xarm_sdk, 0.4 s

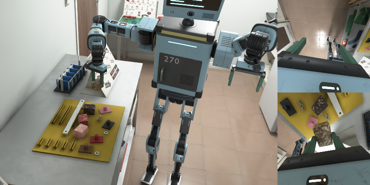R 267 -468 208, 0 0 -100, -18 -98 0, 50. L 479 354 506, 0 0 -100, 0 -100 0, 110. Base. Camera 1676 225 1130, -81 -24 -54, -33 94 7
right.set_servo_cartesian([267.2, -467.9, 207.8, 180.0, 0.1, -10.5])
right.set_gripper_position(389)
left.set_servo_cartesian([478.9, 354.4, 505.7, 180.0, 0.0, 0.1])
left.set_gripper_position(850)
base.move(0.0, 0.0, 0.0)

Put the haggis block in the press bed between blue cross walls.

right.set_servo_cartesian([280.7, -545.5, 272.1, 179.7, -0.1, -24.7])
right.set_gripper_position(357)
left.set_servo_cartesian([478.8, 354.4, 505.8, 180.0, 0.0, 0.1])
base.move(0.1, 0.0, 0.0)
